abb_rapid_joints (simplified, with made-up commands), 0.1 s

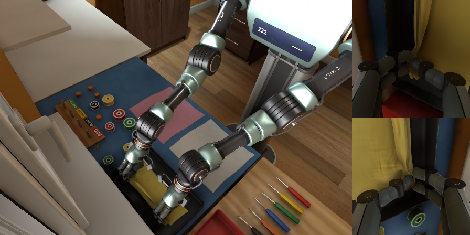R joints 44 -13 37 -15 -53 13, 727 -104 29, 48 1 -88, 88 0 48, 0, tips 0 -7 142, 12 9 145, -12 8 145. L joints 45 -14 34 -18 -52 15, 727 88 31, 48 0 -87, -87 0 -48, 0, tips 0 7 142, 12 -7 145, -12 -7 144. Torso joints 705. Base. Camera 891 266 837, -46 -44 -77, -73 68 5
T_ROB_R: MoveAbsJ [44.0,-13.0,37.0,-15.3,-53.3,12.8], v10, fine, tool0;
T_ROB_R: g_MoveTo 0.0;
T_ROB_R: Set_thumb [0.0,-6.5,142.2];
T_ROB_R: Set_index [11.5,8.7,144.9];
T_ROB_R: Set_middle [-11.5,8.4,144.6];
T_ROB_L: MoveAbsJ [45.4,-14.5,34.2,-17.8,-52.2,15.2], v10, fine, tool0;
T_ROB_L: g_MoveTo 0.0;
T_ROB_L: Set_thumb [0.0,6.9,142.4];
T_ROB_L: Set_index [11.5,-7.3,144.7];
T_ROB_L: Set_middle [-11.5,-7.5,144.2];
Set_torso [705.5];
Set_base [0.0,0.0,0.0];

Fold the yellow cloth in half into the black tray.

T_ROB_R: MoveAbsJ [44.9,-13.0,35.9,-15.6,-53.6,13.1], v50, fine, tool0;
T_ROB_R: g_MoveTo 29.7;
T_ROB_R: Set_thumb [0.0,-25.5,145.2];
T_ROB_R: Set_index [11.5,23.7,146.9];
T_ROB_R: Set_middle [-11.5,24.4,146.6];
T_ROB_L: MoveAbsJ [46.9,-14.4,32.2,-17.3,-52.5,15.4], v80, fine, tool0;
T_ROB_L: g_MoveTo 29.8;
T_ROB_L: Set_thumb [0.0,25.9,145.4];
T_ROB_L: Set_index [11.5,-24.3,146.7];
T_ROB_L: Set_middle [-11.5,-24.5,146.2];
Set_base [0.1,0.0,0.0];
